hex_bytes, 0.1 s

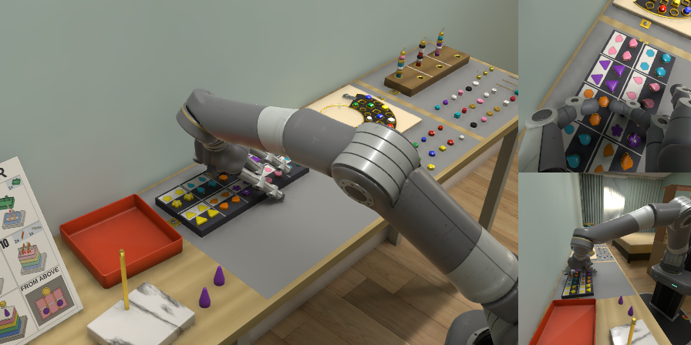R -13 911 1240, 20 83 52, 94 -1 -34, 15, tips 0 -21 158, 30 113 166, 0 17 161, -30 113 166. Base. Camera 939, 3 59 81, 100 -5 0

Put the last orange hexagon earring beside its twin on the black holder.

800800800800800800DE78008008008008337DA8008008008008337DA800800800
